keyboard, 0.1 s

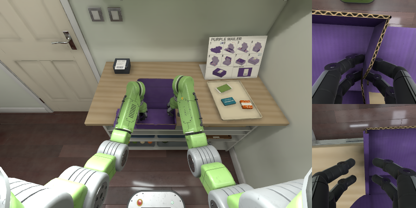R 118 678 453, 0 99 10, -100 0 3, 31, tips 18 -23 146, 18 24 146, -18 23 147, -18 -24 147. L -98 743 461, 0 100 1, -100 0 -1, 0, tips 17 9 145, 18 -5 145, -18 -7 146, -18 7 145. Base. Head 0 53. Camera 759, 0 80 60, 100 0 0

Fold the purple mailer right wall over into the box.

R> d8 r2 w1 k2
